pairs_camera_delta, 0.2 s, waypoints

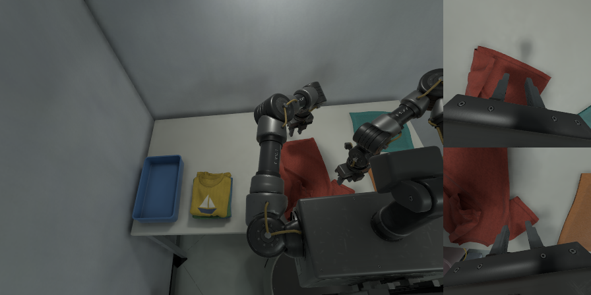R 509 137 1003, 9 57 82, 96 -27 8, 34. L 355 -72 1167, 8 54 84, 96 -27 9, 34. Base. Camera 1074, -14 -55 -83

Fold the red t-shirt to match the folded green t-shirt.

R: position x=+3 y=+0 z=+0 rotation rx=+0.0 ry=-0.1 rz=+0.1 | L: position x=+2 y=+0 z=-1 rotation rx=+0.0 ry=-0.2 rz=+0.1 | base forward=+0 left=+0 turn_left=-8.9
